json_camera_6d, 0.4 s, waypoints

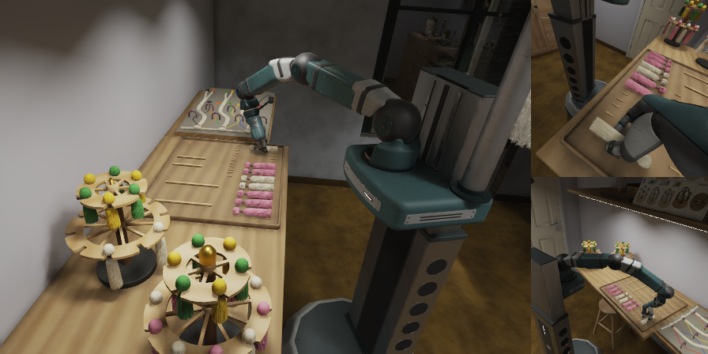R 1 -120 1431, 31 66 68, 0 72 -70, 9, tips 16 29 124, 16 63 125, 6 44 70. Base. Camera 658, 6 -86 -51
{"arm": {"position": [0.001, -0.120, 1.431], "rotation": [0.952, -0.214, -0.219, 0.001, 0.717, -0.697], "gripper": 0.009, "thumb": [0.016, 0.029, 0.124], "index": [0.016, 0.063, 0.125], "middle": [0.006, 0.044, 0.070]}, "base": [0.000, 0.000, 0.000]}

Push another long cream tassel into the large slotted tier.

{"arm": {"position": [0.004, -0.127, 1.424], "rotation": [0.952, -0.215, -0.219, 0.001, 0.717, -0.697], "gripper": 0.000, "thumb": [0.016, 0.040, 0.121], "index": [0.017, 0.053, 0.122], "middle": [0.006, 0.044, 0.065]}, "base": [0.000, 0.000, 0.001]}
